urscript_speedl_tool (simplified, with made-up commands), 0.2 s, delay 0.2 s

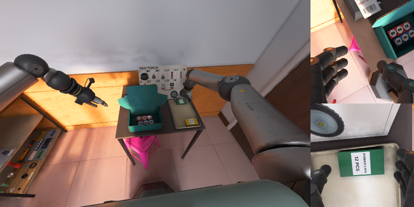R 238 642 648, -2 97 24, 100 0 8, 113, tips 0 -65 146, 23 66 147, 0 66 147, -23 65 147. L -325 450 424, 25 91 32, 91 -10 -41, 50, tips 0 35 145, 23 -33 147, 0 -33 147, -23 -33 147. Base. Camera 1486, 0 73 68, 100 0 0

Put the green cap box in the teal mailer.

right: speedl(in_tool([-0.003, 0.002, 0.020, 0.00, 0.00, 0.00]), a=5)
right: rq_move(42)
right: set_thumb([0.000, 0.009, 0.000])
right: set_index([0.000, -0.005, 0.003])
right: set_middle([0.000, 0.000, 0.000])
right: set_ring([0.000, -0.006, 0.001])
left: speedl(in_tool([-0.001, -0.003, 0.000, 0.00, 0.00, 0.00]), a=5)
left: rq_move(154)
left: set_thumb([0.000, 0.000, 0.000])
left: set_index([0.000, 0.000, 0.000])
left: set_middle([0.000, 0.000, 0.000])
left: set_ring([0.000, 0.000, 0.000])
set_base([0.000, 0.000, 0.00])
